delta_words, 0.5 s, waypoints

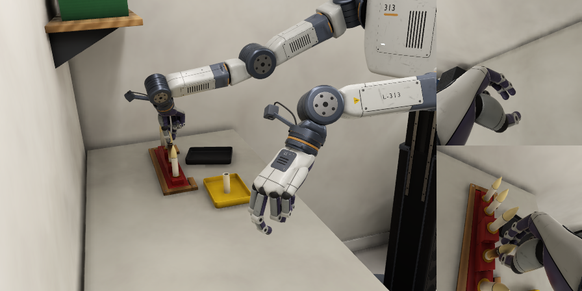R -191 501 1320, 0 100 0, 19 0 98, 14, tips 15 32 125, 24 60 126, 6 61 125, -10 40 66, -21 39 59. L 78 421 656, 0 100 0, 77 0 64, 30, tips 15 -24 125, 24 -69 125, 6 -69 125, -10 -40 66, -22 -39 59. Base. Camera 648, -2 38 93, 100 5 0

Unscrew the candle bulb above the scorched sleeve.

R left 1 down 1 ccw 21 close 14t502518493i499490496m499491497r500500495l501501496 L right 0 close 1t500500500i500500501m500500501r500500500l500500500 B500500500
